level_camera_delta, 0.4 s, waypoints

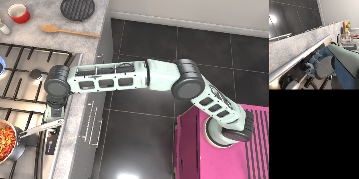R -275 755 169, -46 88 15, 9 21 -97, 12, tips 15 26 105, 20 53 104, 5 49 103, -9 36 47, -19 35 43. Camera 795, 5 93 36, 100 -5 0

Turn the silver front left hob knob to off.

R502489503500500500517t498490500i500507501m500510502r500499507l501499506
